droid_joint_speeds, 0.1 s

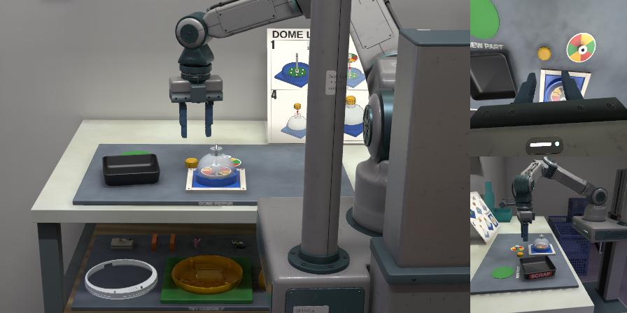R joints 2 63 64 84 -58 70 -118, 556 323 102, 0 0 -100, 13 -99 0, 42. Torso joints 536. Base. Camera -1091 332 627, 94 -5 -33, -5 -100 1

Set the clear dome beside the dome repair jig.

[0.37, -0.36, 0.19, 0.79, 0.09, -0.19, 0.33, 0.62, 0.000, 0.000, 0.000, 0.00]
